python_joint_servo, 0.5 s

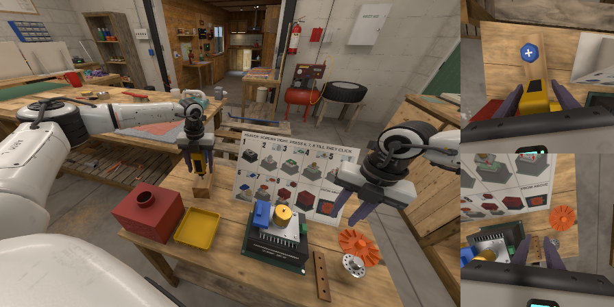R joints 110 25 -118 87 -70 73 -118, 506 -129 167, 0 0 -100, -12 -99 0, 35. L joints 94 58 -101 86 -87 82 -128, 502 374 129, 0 0 -100, 42 -91 0, 77. Torso joints 394. Base. Camera 146 41 576, 70 38 -61, 47 -88 0
right.servo_j([1.920, 0.428, -2.060, 1.520, -1.224, 1.266, -2.060])
right.gripper.move(0.035)
left.servo_j([1.641, 1.016, -1.770, 1.506, -1.525, 1.434, -2.226])
left.gripper.move(0.077)
torso.move(0.394)
base.move(0.000, 0.000, 0.000)

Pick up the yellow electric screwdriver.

right.servo_j([1.983, 0.186, -1.956, 1.493, -1.127, 1.327, -2.007])
left.servo_j([1.645, 1.008, -1.767, 1.503, -1.523, 1.441, -2.220])
left.gripper.move(0.005)
